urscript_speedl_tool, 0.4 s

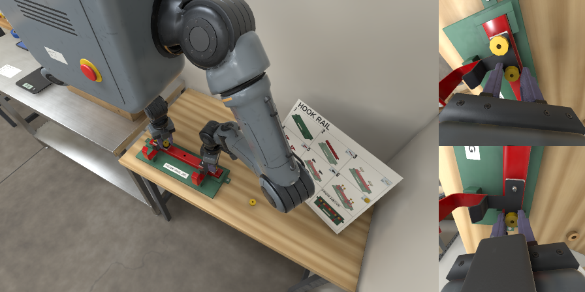R -29 851 518, 0 100 0, 26 0 97, 23. L -237 853 637, -1 100 -1, 86 1 50, 34. Base. Camera 917, -1 81 59, 100 1 0

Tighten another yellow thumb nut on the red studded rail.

speedl(in_tool([0.000, 0.001, 0.001, 0.00, 0.00, 2.07]), a=5) # right
rq_move(255) # right
speedl(in_tool([0.000, 0.000, 0.000, -0.01, 0.00, -2.01]), a=5) # left
rq_move(162) # left
set_base([0.000, 0.000, 0.000])
